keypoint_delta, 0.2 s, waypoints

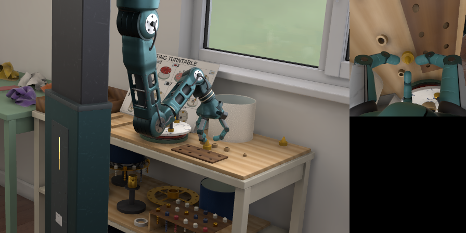R 157 622 2051, 0 100 0, -100 0 0, 38, tips 0 -27 136, 23 13 136, -24 14 137. Base. Camera 1449, 1 25 97, 100 -6 0

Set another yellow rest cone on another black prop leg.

R500511500497499500506499500t500501499i499500500m502499500 B500500500
